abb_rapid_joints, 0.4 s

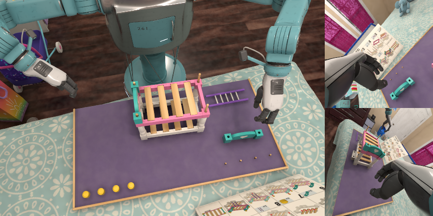R joints 139 82 -98 111 117 -75 -23, 482 -334 264, 0 0 -100, 58 81 0, 32, tips 15 23 124, 24 70 125, 7 70 126. L joints 125 47 -91 87 80 -70 35, 678 259 260, 0 -1 -100, -99 12 0, 28, tips 15 -25 124, 24 -68 125, 6 -68 125. Torso joints 122. Base. Camera 916 -65 876, -45 5 -89, 18 98 -3
T_ROB_R: MoveAbsJ [138.5,82.3,-97.7,111.1,116.5,-75.0,-23.4], vmax, fine, tool0;
T_ROB_R: g_MoveTo 31.7;
T_ROB_R: Set_thumb [15.2,23.4,124.4];
T_ROB_R: Set_index [24.0,70.0,125.3];
T_ROB_R: Set_middle [6.8,70.2,125.7];
T_ROB_L: MoveAbsJ [124.7,47.1,-91.2,86.6,80.2,-70.2,35.0], vmax, fine, tool0;
T_ROB_L: g_MoveTo 27.5;
T_ROB_L: Set_thumb [15.3,-25.5,124.5];
T_ROB_L: Set_index [24.2,-67.9,125.5];
T_ROB_L: Set_middle [6.0,-68.2,125.1];
Set_torso [122.4];
Set_base [0.0,0.0,0.0];

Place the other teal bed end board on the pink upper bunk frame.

T_ROB_R: g_MoveTo 32.0;
T_ROB_R: Set_thumb [14.5,23.8,124.4];
T_ROB_L: MoveAbsJ [113.1,49.9,-95.3,90.2,67.9,-59.7,44.3], vmax, fine, tool0;
T_ROB_L: g_MoveTo 28.1;
T_ROB_L: Set_thumb [14.6,-24.8,124.5];
T_ROB_L: Set_index [24.2,-68.0,125.5];
